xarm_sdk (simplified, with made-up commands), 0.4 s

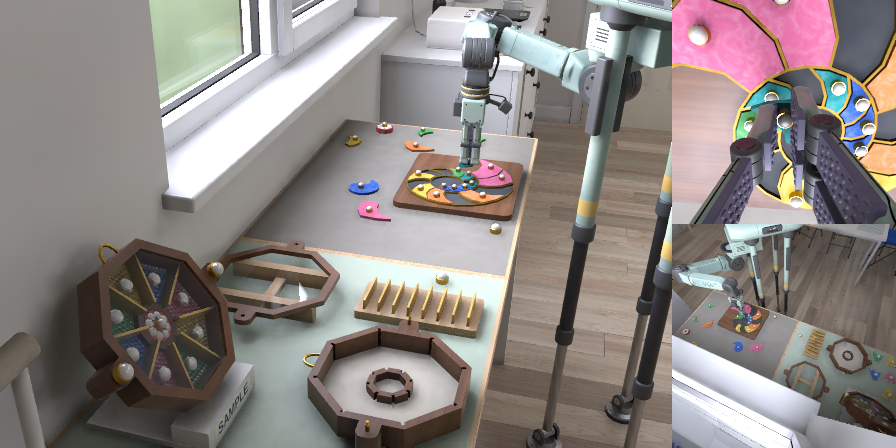R 304 341 80, 0 0 -100, -77 64 0, 9. Base. Camera -1047 1415 756, 79 -42 -45, -47 -88 0
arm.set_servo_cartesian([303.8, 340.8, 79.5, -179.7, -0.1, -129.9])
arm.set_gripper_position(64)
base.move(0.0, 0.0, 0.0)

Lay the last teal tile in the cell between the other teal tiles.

arm.set_servo_cartesian([281.9, 340.4, 64.3, -180.1, -0.2, -124.5])
arm.set_gripper_position(1)
base.move(0.0, 0.1, 0.0)
